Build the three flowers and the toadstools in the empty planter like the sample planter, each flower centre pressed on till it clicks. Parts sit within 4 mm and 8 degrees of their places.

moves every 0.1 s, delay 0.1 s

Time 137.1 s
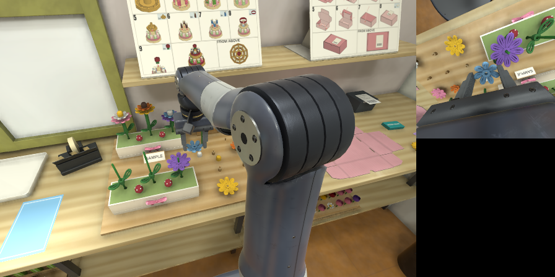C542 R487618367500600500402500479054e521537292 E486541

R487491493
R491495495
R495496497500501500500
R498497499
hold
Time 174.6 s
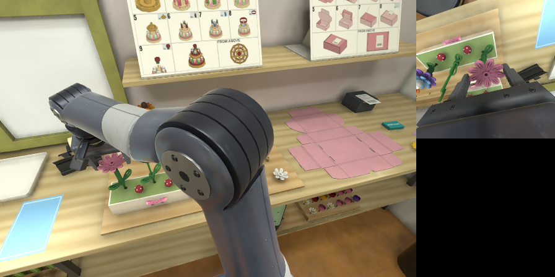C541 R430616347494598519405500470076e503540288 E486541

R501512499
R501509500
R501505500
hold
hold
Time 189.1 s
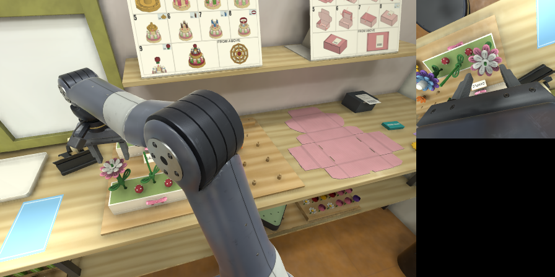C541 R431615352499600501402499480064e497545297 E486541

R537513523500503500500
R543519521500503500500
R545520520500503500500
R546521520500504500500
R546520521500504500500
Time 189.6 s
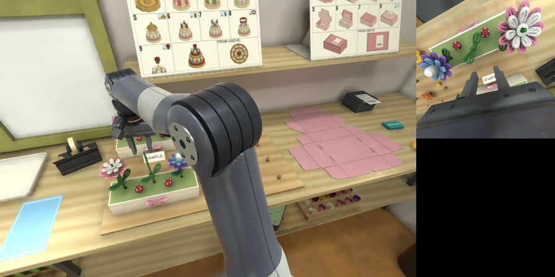C542 R449622365498600501401499485038e504544301 E486541

R545520520500503499500
R546521520500503499500
R546521521500503500500
R546521521500503500500
R545521520501503499500
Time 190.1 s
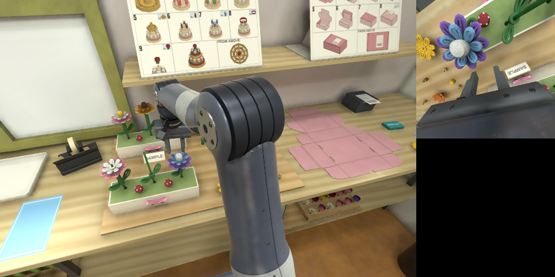C542 R474633377498600500400499491038e511544306 E486541

R545521520501503499500
R545521520500503500500
R544520520500503500500
R539517518500503499500
R533514515500503499500
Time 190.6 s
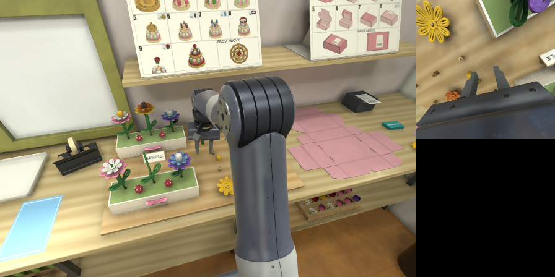C542 R498645388499600500400499497038e518548315 E486541

R524511511
R516507506
R510503504
R507502502500501500500
R503501501
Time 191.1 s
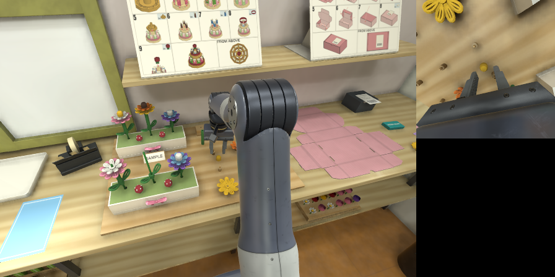C542 R510651394499600500400499499038e522551320 E486541

R501500500
hold
R501500499
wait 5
R499499499
hold
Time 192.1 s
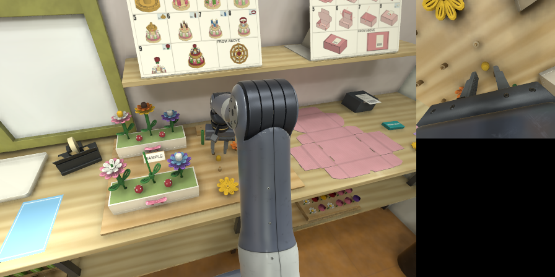C542 R510651394499600500400499500038e523551321 E486541

hold
hold
R501508499500500500497
R501517499
R500521499
R500518499501500500500
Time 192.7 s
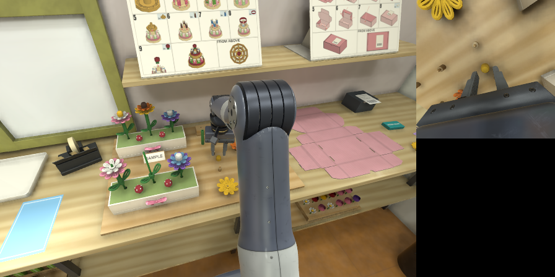C542 R510654394499600500400499500035e522552322 E486541

R500510499
hold
hold
R501499499500500500465
hold
hold
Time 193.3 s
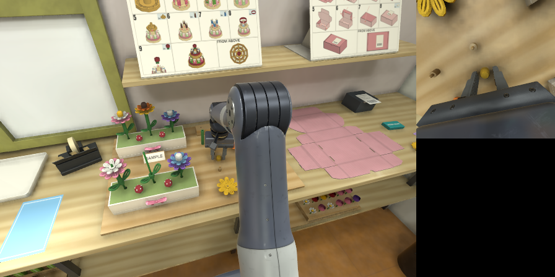C542 R510660394499600500400499500034e522553324 E486541

hold
hold
hold
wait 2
R500490500
R499481499
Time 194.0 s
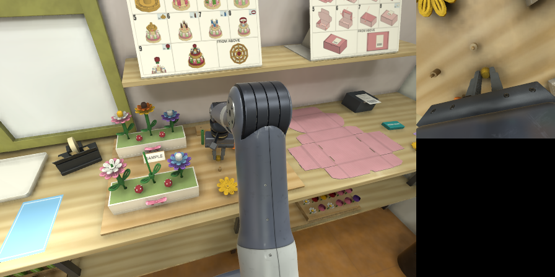C542 R510660394500600500400500500021e522553324 E486541

R493477495500499500500
R485477490500498500500
R475474485500497500500
R468470480500497500500
R463468478500497500500
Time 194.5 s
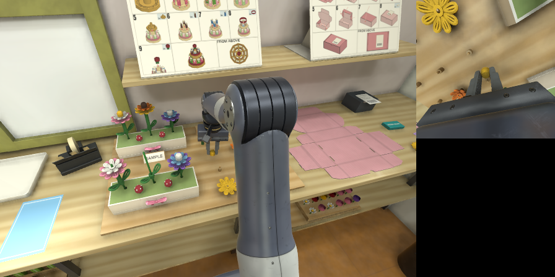C542 R502647389500600501400500497021e520549317 E486541

R462467477500496500500
R462467477500496500500
R462467477500496501500
R462467477500496501500
R462468477500496500500
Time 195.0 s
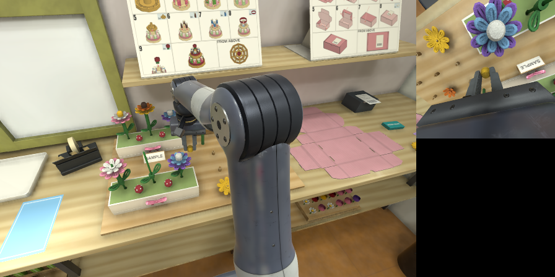C542 R481629377500600501401500490021e515543304 E486541

R462469477499496500500
R461470477499495501500
R459474477500495501500
R458478475500495500500
R457482474500496500500
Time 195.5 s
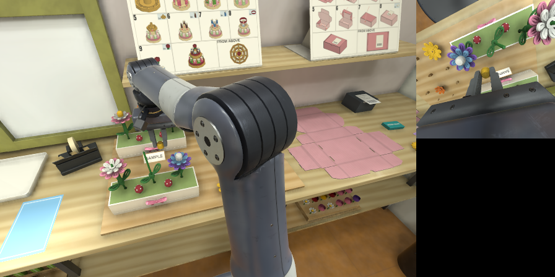C541 R462615366500600501402500482021e511541297 E486541

R456486474500497501500
R460492477500497501500
R466496481500497500500
R475498485
R484499490500499501500
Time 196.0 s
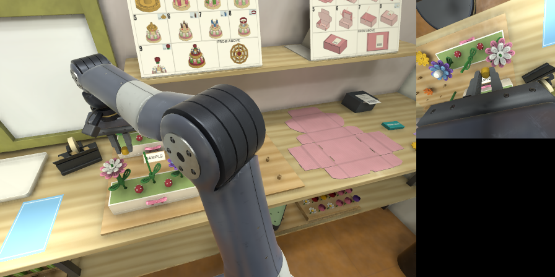C541 R439608353500600502403500476021e502543295 E486541

R490499494500499501500
R494499496
hold
R500499499
hold
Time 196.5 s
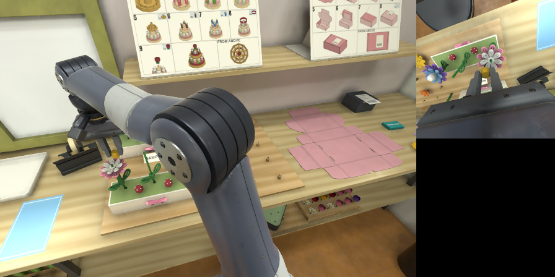C541 R433608349500600502403500475021e499543295 E486541

hold
hold
hold
hold
hold
R502499500
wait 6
R496501495
R491503490500499501500
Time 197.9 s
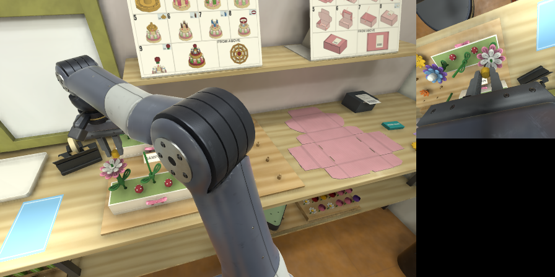C541 R434608349500600502403500475021e499543295 E486541

R491506490
R495508493
R498509496
R500507498
R501506500
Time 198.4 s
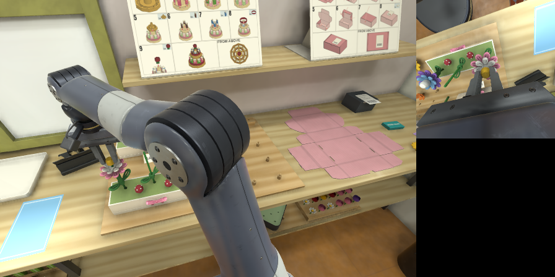C541 R430612346499600502403499474021e498544294 E486541

R501506500
R502504500
hold
hold
hold
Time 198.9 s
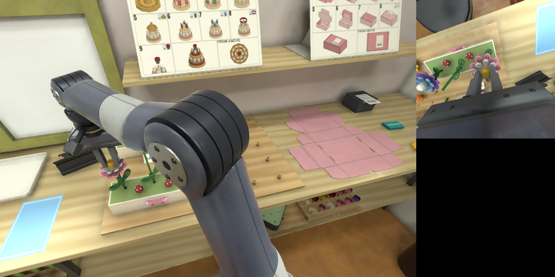C541 R430615346499600502403499474021e498544294 E486541

R501503500
R501507501
R502510501
R502512501
R503507501
R503502502
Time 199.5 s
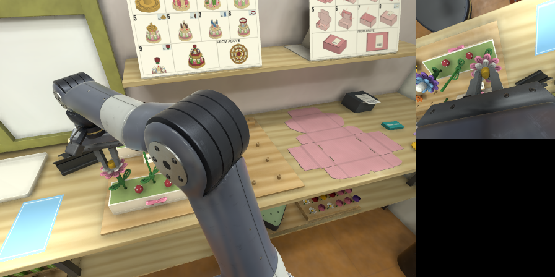C541 R430616346498600502403499474021e498544294 E486541

R502499502
R501496501
R501495500
hold
hold
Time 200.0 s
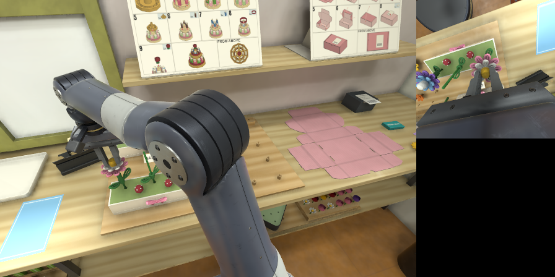C541 R431614347499600501403499474021e498544294 E486541

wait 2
R502499500499503501500
R502499501498505502500
R502500501498506502500
R501501501498505501500
R501501500
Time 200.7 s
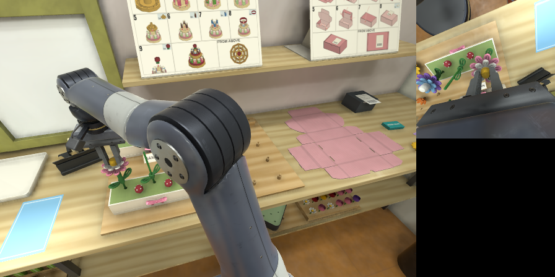C541 R431614347498600500402498480021e498544295 E486541

R501500499499500501513
R501499499
hold
hold
hold
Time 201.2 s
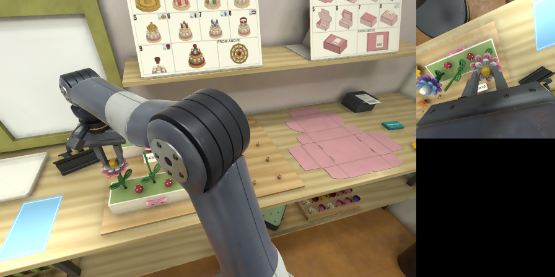C541 R431615347497600498402497482034e498544295 E486541

hold
hold
R501490500
R502480500
R504473501
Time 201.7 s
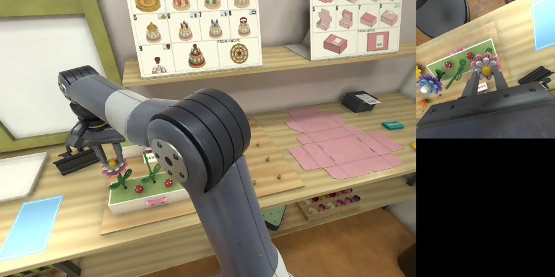C541 R431612347497600498402497482034e498544295 E486541

R506474503
R512486510502500500500
R520500519504500501496
R529512529505500501500
R536518535507499501500
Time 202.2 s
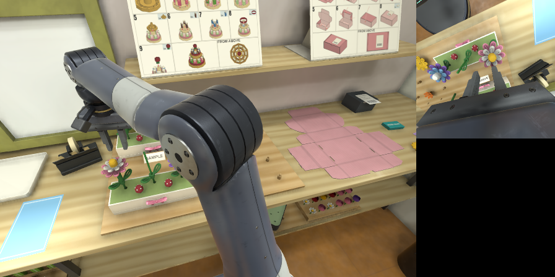C541 R436605352496600501402497482030e502543295 E486541

R539520538507499501500
R539520538507499501500
R539521539508499500500
R538520538508499500500
R538520538507499501500
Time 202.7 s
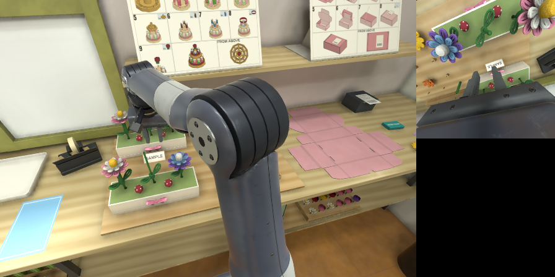C542 R457617374494599515402498479030e509541298 E486541

R539520538507499501500
R538520538508499501500
R538520538508499501500
R538520538507499501500
R538520537507499501500
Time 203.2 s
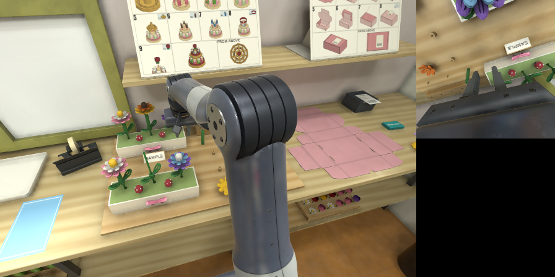C542 R478628396492596527403498477030e514543305 E486541

R534518533507499500500
R529515529506499500500
R521510522504499501500
R515507514503500501500
R510504508
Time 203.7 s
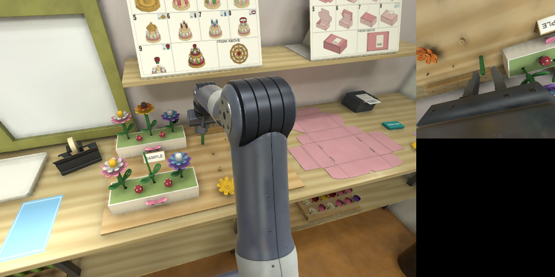C542 R493637411489593536403499475030e518547314 E486541

R506502505502500500500
R503501503
hold
hold
R501499499
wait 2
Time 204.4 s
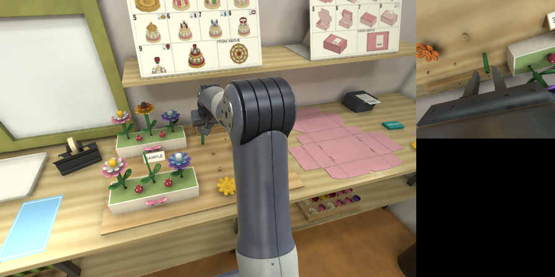C542 R495638413489592538403499475030e519548316 E486541

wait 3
R500499499
hold
R500499499
hold
hold
R499507503500500500497
R498514506
R497521509
R497523510500500499500
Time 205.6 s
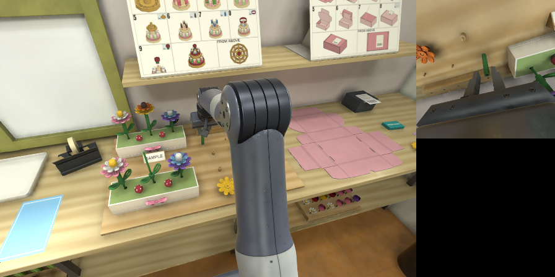C542 R494641415489592538403499475027e519550318 E486541

R497521509
R498516506
R499508503
hold
hold
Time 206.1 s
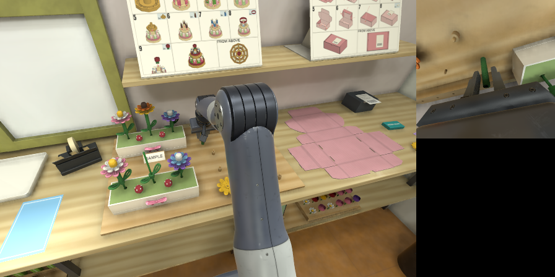C542 R493651419490592538403500475027e517555325 E486541

R501499499500499500473
hold
hold
hold
hold
hold
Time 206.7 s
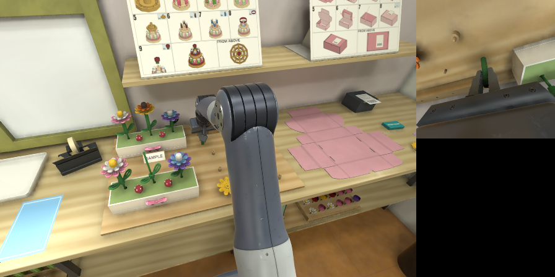C542 R493651419490592537403500474013e517555325 E486541

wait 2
R501491499
R501483498
R502482491
R504485482
R502482472
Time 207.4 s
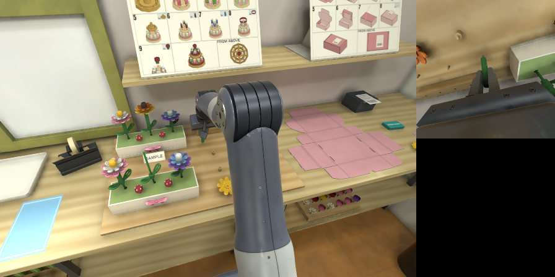C542 R493645416490592538403500474013e518553322 E486541

R497479465500499500500
R487474463500497500500
R479470464499496500500
R475468466499495500500
R474468466500495500500
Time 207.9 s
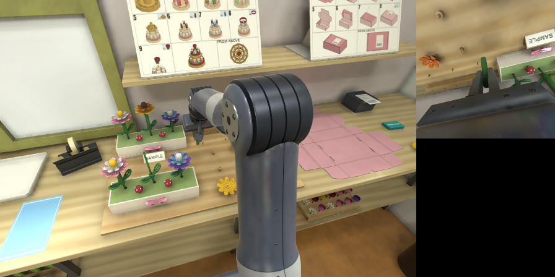C542 R487632399489592537405500470013e519543305 E486541

R474468466500495501500
R475468466500495501500
R474467466499496500500
R475468466499496500500
R474468466500495500500
